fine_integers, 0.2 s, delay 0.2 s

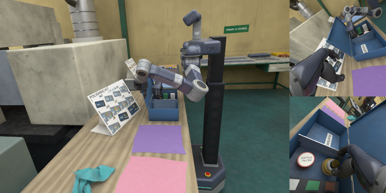R 327 13 91, 0 1 -100, 26 97 1, 42, tips 15 18 124, 24 75 125, 7 75 125, -10 40 66, -22 39 60. L 381 412 267, 6 -17 -98, -34 92 -18, 55, tips 15 -12 124, 24 -82 125, 6 -82 125, -10 -40 66, -21 -40 60. Base. Camera 193 1343 603, 18 -92 -35, -98 -17 -8
32691,1347,9143,-4079,-31124,-153,4218,1533,1811,12426,2408,7520,12516,674,7539,12504,-1013,4030,6586,-2161,3885,5972,38129,41249,26661,-5501,30484,-2709,5477,1477,-1190,12445,2365,-8172,12495,601,-8163,12492,-1032,-4019,6629,-2120,-3955,5990,0,0,0

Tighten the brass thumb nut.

32632,1353,9115,-4079,-31112,-107,3279,1533,2261,12426,2408,7120,12517,674,7089,12504,-1016,4036,6586,-2117,3932,5939,38090,41230,26685,-5505,30491,-2709,5494,1477,-1129,12451,2369,-8188,12496,597,-8106,12521,-1045,-4033,6637,-2081,-3949,5994,-14,0,1
